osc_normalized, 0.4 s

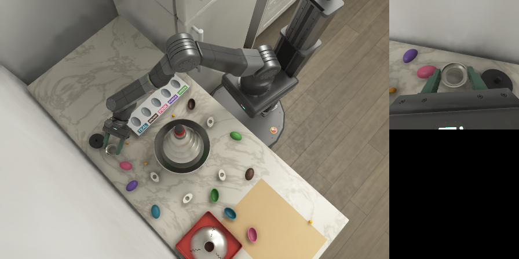R 800 -114 48, 73 41 -54, 49 -87 0, 56. Camera 672 336 1266, -17 -24 -96, -81 59 0

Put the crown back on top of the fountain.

[-0.148, 0.101, 0.521, 0.002, 0.001, 0.049, 0.12]
